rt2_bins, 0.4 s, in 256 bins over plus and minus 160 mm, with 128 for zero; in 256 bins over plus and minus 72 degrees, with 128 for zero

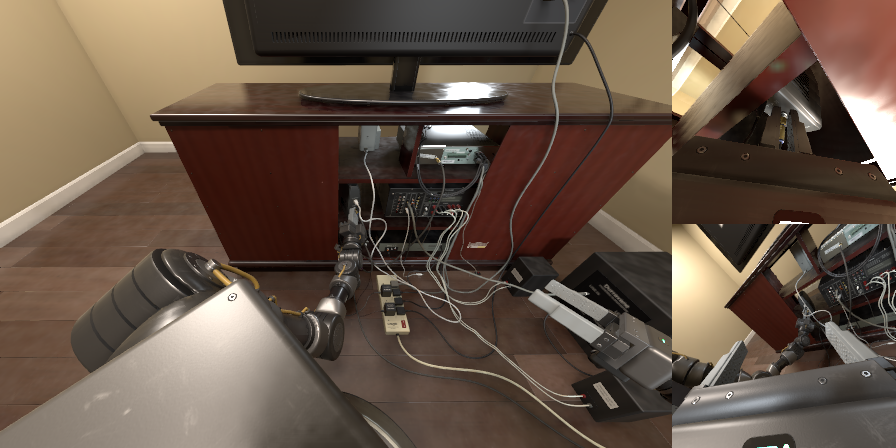R 493 -48 488, 25 97 -7, 86 -25 -43, 110. L 670 512 243, 74 61 28, -55 31 78, 11. Head 45 41. Camera 110 59 812, 53 53 -66, 70 -71 0

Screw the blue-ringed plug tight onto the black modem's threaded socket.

0 128 128 128 128 128 128 0 126 129 134 167 188 140 255 128 128
